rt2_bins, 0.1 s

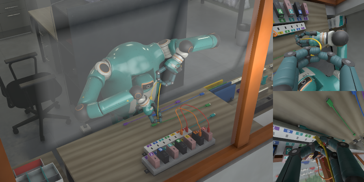R 426 -95 126, 19 47 -86, -58 76 29, 0, tips 0 -5 141, 12 10 146, -12 -8 141. L 394 -63 333, 1 -70 -71, -30 -68 67, 0, tips 0 7 129, 12 -4 130, -12 -3 130. Base. Camera 1536 -898 1233, -71 43 -55, 54 84 -4

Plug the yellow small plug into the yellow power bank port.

0 135 127 129 129 129 117 255 128 128 128 128 128 128 128 128 128 135 131 127 128 128 131 255 128 128 128 128 128 128 128 128 128 128 128 128
